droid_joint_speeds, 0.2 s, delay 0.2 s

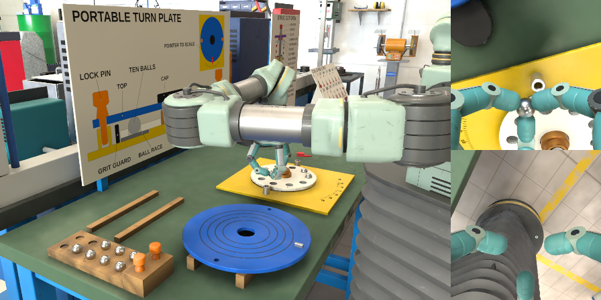R joints 119 68 -97 129 -111 122 -14, 342 -314 169, 0 0 -100, -83 -56 0, 40, tips 0 -28 133, 24 14 133, -24 13 133. L joints 86 45 -79 121 -130 121 78, 420 192 62, 0 0 -100, 73 69 0, 14, tips 0 15 132, 13 -7 132, -14 -8 131. Torso joints 292. Base. Camera -299 743 424, 82 -48 -31, -50 -87 1

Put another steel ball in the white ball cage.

[0.00, 0.00, 0.00, 0.00, 0.00, 0.00, 0.01, 0.72, 0.000, 0.000, 0.000, 0.000, 0.000, 0.000, 0.000, 0.000, 0.000, -0.11, -0.38, -0.06, -0.14, -0.14, -0.07, 0.21, 1.00, 0.000, 0.000, 0.000, 0.000, 0.000, 0.000, 0.000, 0.000, 0.000, 0.000, 0.000, 0.000, 0.00]
